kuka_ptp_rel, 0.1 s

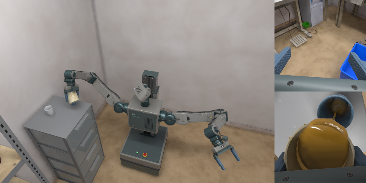R joints 39 124 95 128 -107 -65, 294 -562 103, 33 6 -94, -89 34 -29, 87. L joints 29 107 112 59 -81 -123, 477 656 42, 63 64 -44, 69 -72 -8, 110. Torso joints 266. Camera 1171 295 1064, -74 -24 -63, -30 95 -1

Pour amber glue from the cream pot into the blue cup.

R: PTP_REL {A1 -0.09, A2 0.03, A3 -0.10, A4 0.24, A5 0.09, A6 0.07}
R: GRIP(75.0)
